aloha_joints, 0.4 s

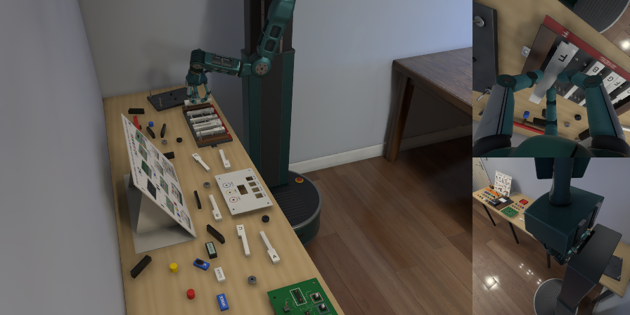R joints 100 13 95 -43 -96 -109, -69 -363 86, -6 0 -100, 100 -1 -6, 26, tips 0 -24 152, 17 10 151, -18 10 151. Torso joints 756. Base. Camera 1615 -692 954, -78 23 -58, 31 95 -3
[1.748, 0.220, 1.663, -0.747, -1.684, -1.901, 0.18, 0.000, -0.024, 0.152, 0.017, 0.010, 0.151, -0.018, 0.010, 0.151, 0.756, 0.000, 0.000, 0.000]

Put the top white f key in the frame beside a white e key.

[1.760, 0.205, 1.586, -0.741, -1.614, -1.841, 0.08, 0.000, -0.010, 0.146, 0.014, 0.001, 0.149, -0.013, 0.001, 0.147, 0.756, 0.000, 0.000, 0.000]
